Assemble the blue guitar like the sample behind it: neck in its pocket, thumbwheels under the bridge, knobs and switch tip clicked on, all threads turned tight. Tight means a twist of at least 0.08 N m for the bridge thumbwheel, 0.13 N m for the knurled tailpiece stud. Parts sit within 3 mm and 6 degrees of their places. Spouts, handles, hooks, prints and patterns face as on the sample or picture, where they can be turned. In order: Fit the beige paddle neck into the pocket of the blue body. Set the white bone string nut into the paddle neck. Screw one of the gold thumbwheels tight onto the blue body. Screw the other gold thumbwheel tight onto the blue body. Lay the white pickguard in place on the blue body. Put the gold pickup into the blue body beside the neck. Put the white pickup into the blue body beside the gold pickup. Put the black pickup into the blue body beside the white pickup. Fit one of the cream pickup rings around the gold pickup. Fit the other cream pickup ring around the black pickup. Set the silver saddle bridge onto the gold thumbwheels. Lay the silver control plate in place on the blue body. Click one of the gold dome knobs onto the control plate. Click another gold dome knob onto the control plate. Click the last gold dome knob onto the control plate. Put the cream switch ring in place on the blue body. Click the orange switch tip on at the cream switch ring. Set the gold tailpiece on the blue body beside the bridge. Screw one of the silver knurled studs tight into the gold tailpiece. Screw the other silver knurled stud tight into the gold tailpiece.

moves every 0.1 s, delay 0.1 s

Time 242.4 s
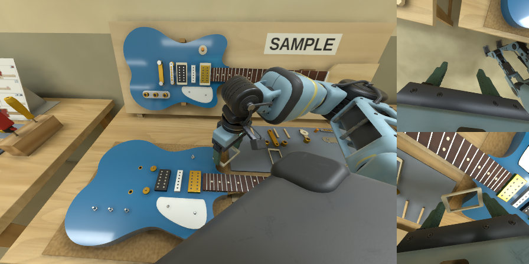C545 R522593316500600500429500429088e598549329 L386572226500600500600500493069e379541155 E468545

R468500477499465500500
R468501477500466500500
R468503478500472500500
R470505479500480501500
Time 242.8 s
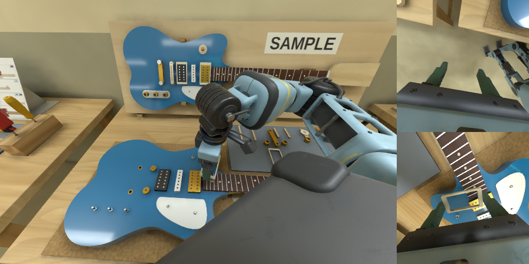C545 R508593306500600500476500403088e579551335 L386571226500600500600500493069e379541155 E468545

R477505483500489501500e468502502
R485505488500496500500e479500501
R492503494
hold
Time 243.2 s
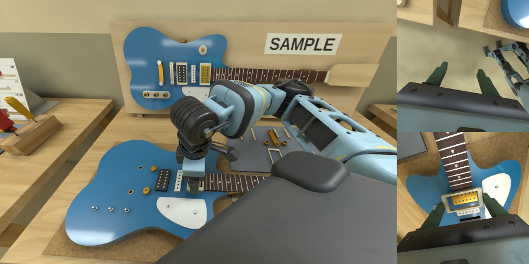C545 R498596299500600501495501400088e565553337 L386572227500600500600500493069e379541155 E468545

hold
hold
hold
R501506500
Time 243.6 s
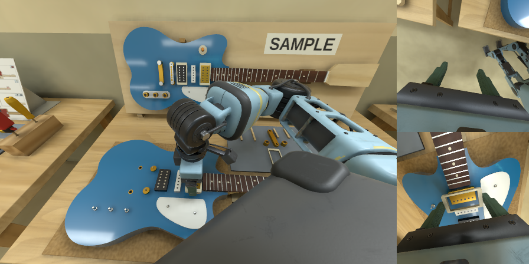C545 R497596298500600500495500400088e564553337 L386572227500600500600500493069e379541155 E468545

R501512501
R501513501
R500511501
R500510500
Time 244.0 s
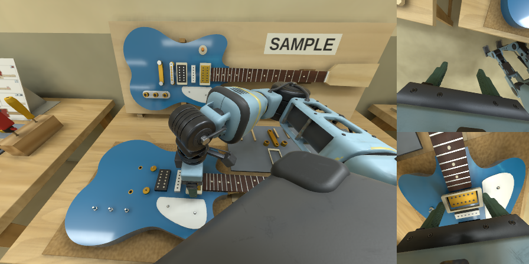C545 R498600298500600500495500400088e564555337 L386572227500600500600500493069e379541155 E468545

R500509500
R500506500
hold
R500500500499499500500
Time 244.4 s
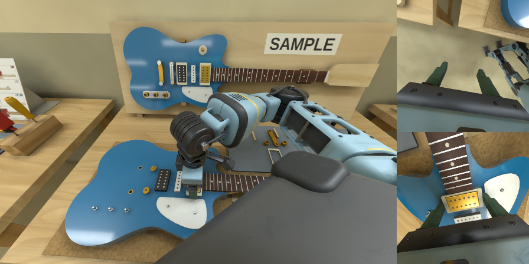C545 R498603298500600501495501400088e565557337 L386572227500600500600500493069e379541155 E468545

hold
hold
R500501500500500500510
R500501500500500500507
